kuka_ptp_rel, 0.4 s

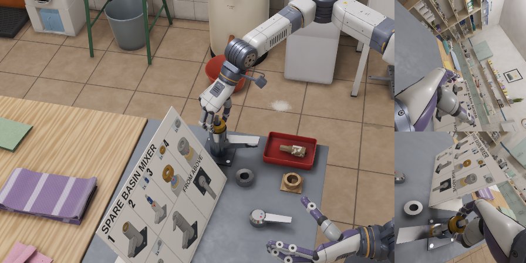R joints 98 57 -101 93 93 -47 1, 623 -259 132, 2 -1 -100, 82 57 2, 38, tips 14 21 124, 24 74 125, 7 74 125, -10 40 61, -21 40 55. L joints 16 16 10 143 22 -68 109, 520 234 337, 72 -67 15, -69 -70 18, 96, tips 15 12 123, 21 -106 124, 4 -106 125, -13 -107 122, -28 -104 102. Torso joints 647. Camera 685 781 1218, 0 -68 -73, -99 8 -7

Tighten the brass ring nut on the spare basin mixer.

R: PTP_REL {A1 5.64, A2 -4.01, A3 -6.99, A4 7.32, A5 -24.60, A6 -11.90, A7 52.96}
R: GRIP(23.6)
R: SET_thumb({thumb_x -1.1, thumb_y -8.1, thumb_z 5.1})
R: SET_index({index_x 0.2, index_y 4.7, index_z 1.4})
R: SET_middle({middle_x 0.0, middle_y 4.1, middle_z 2.4})
R: SET_ring({ring_x 0.0, ring_y 0.9, ring_z -1.4})
R: SET_little({little_x -0.4, little_y 1.2, little_z -2.5})
L: PTP_REL {A1 0.20, A2 0.03, A3 -0.02, A4 -0.01, A5 0.01, A6 -0.19, A7 0.05}
SET_torso({t1 -0.9})
